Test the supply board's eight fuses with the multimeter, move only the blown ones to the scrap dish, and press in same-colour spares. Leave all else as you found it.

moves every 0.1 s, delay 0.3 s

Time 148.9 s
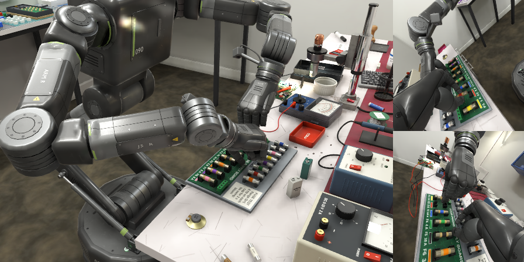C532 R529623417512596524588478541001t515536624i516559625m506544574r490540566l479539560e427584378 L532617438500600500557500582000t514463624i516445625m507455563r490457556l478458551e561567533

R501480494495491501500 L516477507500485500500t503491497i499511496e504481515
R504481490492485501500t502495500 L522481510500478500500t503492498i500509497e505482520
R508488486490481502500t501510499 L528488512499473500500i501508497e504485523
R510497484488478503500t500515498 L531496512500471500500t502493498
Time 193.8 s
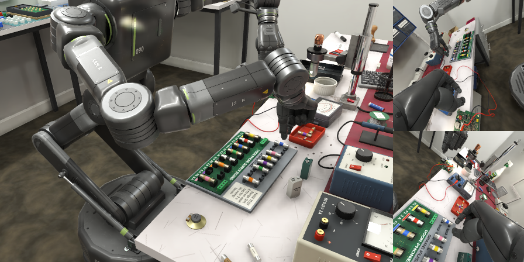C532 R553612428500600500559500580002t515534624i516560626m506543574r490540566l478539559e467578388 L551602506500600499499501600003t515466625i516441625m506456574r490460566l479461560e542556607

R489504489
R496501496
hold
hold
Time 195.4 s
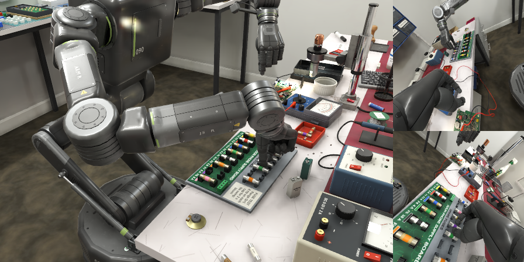C532 R541623415500600500557500582001t515534624i516559626m506543574r490540566l478539559e454582382 L551602506500600500499500600003t515466625i516441625m506456574r490460566l479461560e542556607

Ri500495500
hold
Rt500501500i500499500
R499500500t501506498i501496498m500500499r500500499l500500499
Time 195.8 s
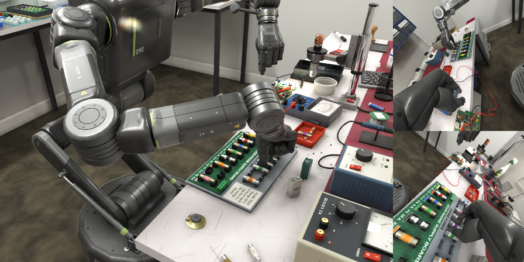C532 R541623415500600500557500582001t515535624i516559626m506543574r490540566l478539559e454582382 L551602506500600500499500600003t515466625i516441625m506456574r490460566l479461560e542556607

R499499500t501508498m500500497r500500497l501500497
R499496500i501494498
R497491499m500500497r500500497
R492485498m500500497r500500497l500500498
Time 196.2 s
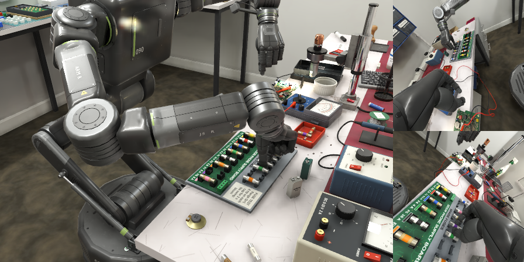C532 R541623415500600500557500582000t515535624i516557626m506544574r490540565l478539559e454582382 L551602506500600500499500600003t515466625i516441625m506456574r490460566l479461560e542556607

R483483495m500500497
R472484492
R461489489m500500497r500501498l500501498
R453495487
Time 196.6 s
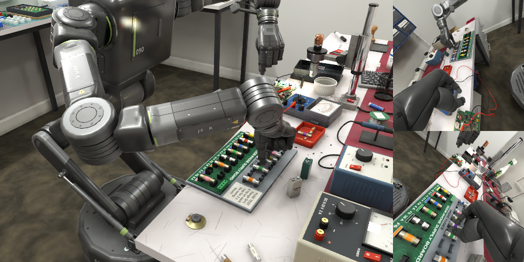C532 R538619414500600500557500582000t515536624i516557626m506544569r490540561l479539555e452581381 L551602506500600500499500600003t515466625i516441625m506456574r490460566l479461560e542556607

R452499487
R455502488500500500500
R465504491
R477505494
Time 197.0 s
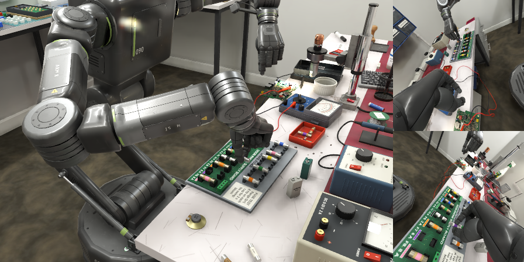C532 R523616410500600500557500582000t515536624i516557626m506544567r490541559l478540554e440579377 L551602506500600499499501600003t515466625i516441625m506456574r490460566l479461560e542556607

R488504497
hold
R498499500
R499499500
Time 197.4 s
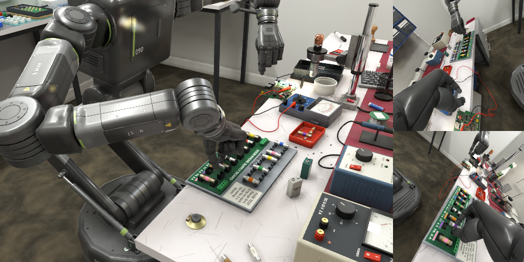C532 R511618407500600500557500582000t515536624i516557626m506544567r490541559l478540553e424577376 L551602506500600500499500600003t515466625i516441625m506456574r490460566l479461560e542556607

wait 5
R500499501
hold
hold
hold
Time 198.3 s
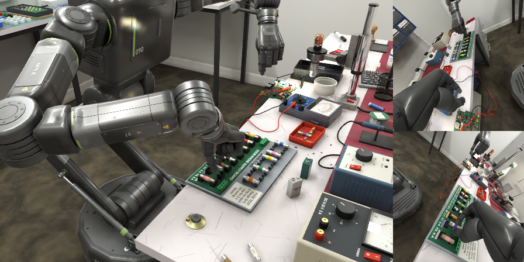C532 R510619406500600500557500582000t515536624i516557626m506544567r490541559l478540553e423577376 L551602506500600500499500600003t515466625i516441625m506456574r490460566l479461560e542556607

R499501500e499497499
R499503500
R499505500
R499506501
R498506501
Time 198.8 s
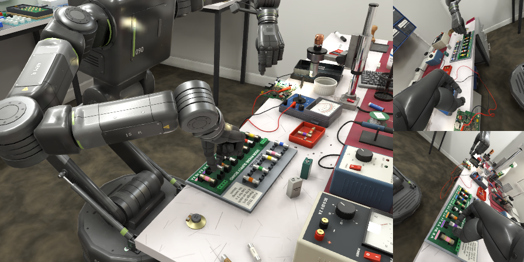C532 R511619407500600500557500582000t515536624i516557626m506544567r490541559l478540553e424577376 L551602506500600500499500600003t515466625i516441625m506456574r490460566l479461560e542556607

R498504500
R499502500
hold
hold
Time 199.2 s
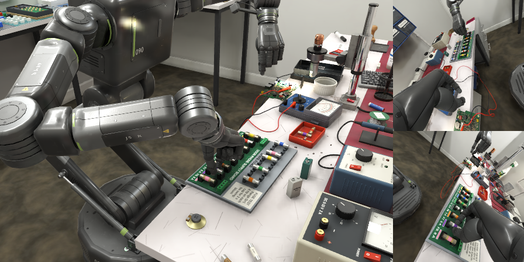C532 R510621406500600500557500582000t515535624i516556625m506544567r490541559l478540553e423578376 L551602506500600500499500600003t515466625i516441625m506456574r490460566l479461560e542556607

R499503501t501513496i502489496
R499504501t502521492i504481492
R499506501t503526489i505476489m500501498r500501498l500501499
R498508501i501476488l500501498
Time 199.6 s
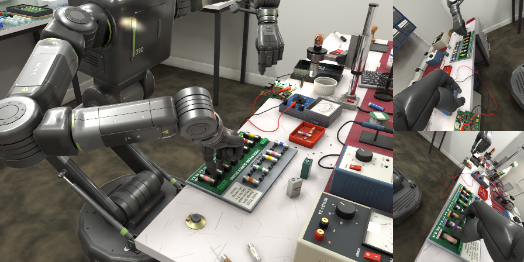C532 R510622406500600500557500582000t515536624i516556625m506544567r490541559l478540553e423578376 L551602506500600500499500600003t515466625i516441625m506456574r490460566l479461560e542556607

R497510502m500501497r500501498
R499512500500500500500i503477489r500501498
R500512500
R499511500
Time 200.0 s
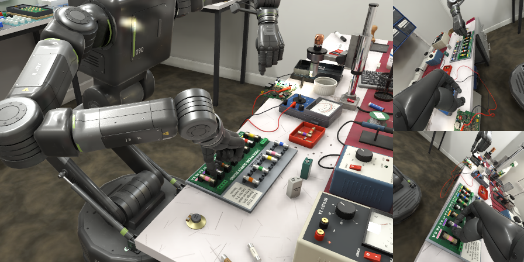C532 R510622406500600500557500582000t516536624i518555625m506545565r490542558l478541552e423578376 L551602506500600500499500600003t515466625i516441625m506456574r490460566l479461560e542556607

R499511500
hold
hold
hold
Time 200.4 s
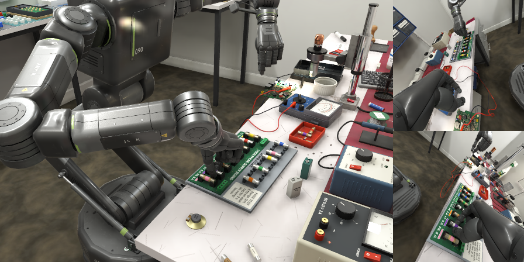C532 R510624407501600500558499582000t515536624i517555625m506545563r490543556l478541551e423578376 L550602506500600499499501600003t515466625i516441625m506456574r490460566l479461560e542556607

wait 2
R498506500t503520492i503482492m500500499l500501499
R498502499t502516494i502486494
R498498499t502514496i502488496
R499495499t502512497i502490497
R499495500t501510497i501491497
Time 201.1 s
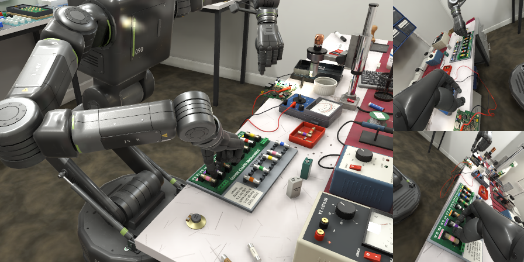C532 R511623407501600500557500582000t514536624i516555625m506545563r490543556l478542551e423578376 L551602506500600499499501600003t515466625i516441625m506456574r490460566l479461560e542556607

Rt501508498i501491497
Rt501507498i501492497
R499497500m500500501l501499501
Rt501507498r499500501
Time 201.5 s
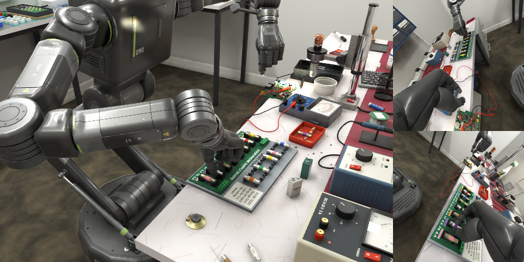C532 R511623407500600500557500582000t515536624i517557626m506545562r490543556l478542551e423578376 L551602506500600500499500600003t515466625i516441625m506456574r490460566l479461560e542556607

Ri501493498m500499502
Rt501506498r500500501l500500501
Rt500503499i500496499
Rt500499500i500499500m500501499r500500499l500500499
Ri500500499r500500499l500500499
Rt500498500i500501499
Rt500497500i500502499
Rt500496500i500503500
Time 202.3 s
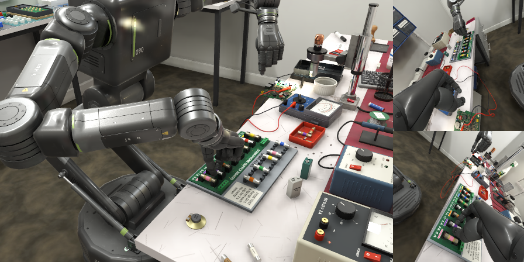C532 R510622407500600500557500582000t514536624i516558626m506544564r490543557l478541552e423578376 L551602506500600500499500600003t515466625i516441625m506456574r490460566l479461560e542556607

Rm500499501r500500501l501500501
Rm500500502r500499504l500500501
R499496501t501500500i499501500m500499504l501498505
R499490501m500499508r500498506l500499503
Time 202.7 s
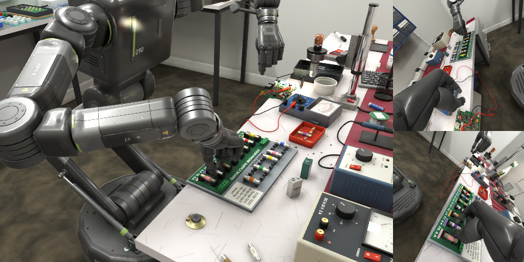C532 R510622406500600500557500582004t514533624i516560625m506545563r490543556l478541551e423578376 L551602506500600500499500600003t515466625i516441625m506456574r490460566l479461560e542556607

R497480502t501495500i499506500r500499505l501499506
R495470503m500501504r500499505
R491461506t500496500i500504500m500500502r500500502l501499504
R487456508m500500502r500500502
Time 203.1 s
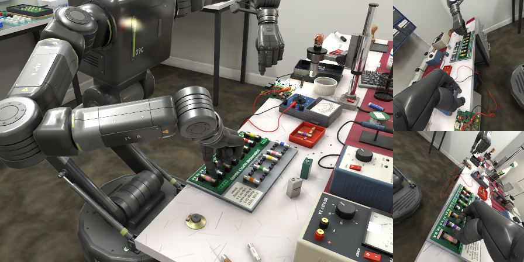C532 R510621407500600500557500582006t515531624i516562625m506544568r490541561l478540555e423578376 L551602506500600500499500600003t515466625i516441625m506456574r490460566l479461560e542556607

R486457509e495483498
R489466508e496485498
R493478506
R496490503
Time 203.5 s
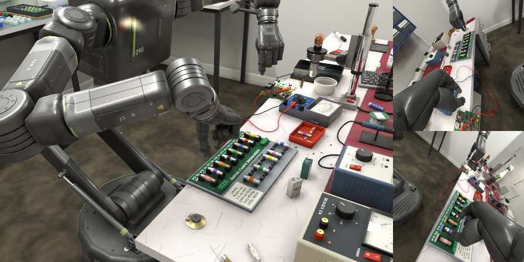C532 R507607409500600500557500582013t515527624i515567625m507544573r490540565l479539559e422573375 L551602506500600500499500600003t515466625i516441625m506456574r490460566l479461560e542556607

hold
hold
hold
hold
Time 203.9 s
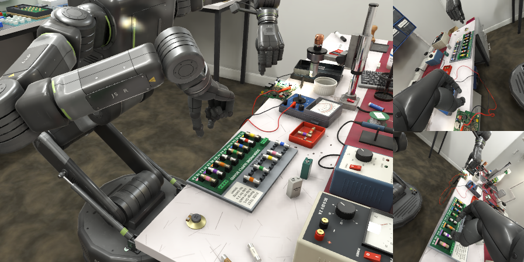C532 R504597411500600500557500582013t515527624i515567625m507544574r490540566l479539560e420569374 L551602506500600500499500600003t515466625i516441625m506456574r490460566l479461560e542556607

hold
hold
hold
hold
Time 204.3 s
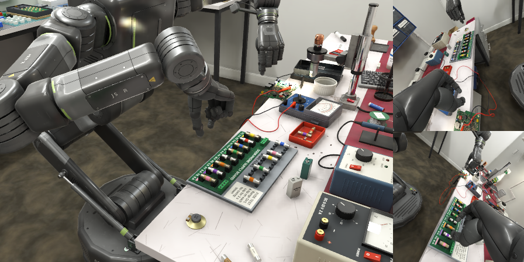C532 R504597411500600500557500582013t515527624i515567625m507544574r490540566l479539560e420569374 L551602506500600500499500600003t515466625i516441625m506456574r490460566l479461560e542556607

hold
hold
hold
hold
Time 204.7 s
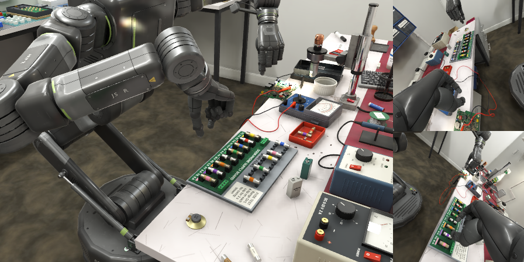C532 R504597411500600500557500582013t515527624i515567625m507544574r490540566l479539560e420569374 L551602506500600500499500600003t515466625i516441625m506456574r490460566l479461560e542556607

done
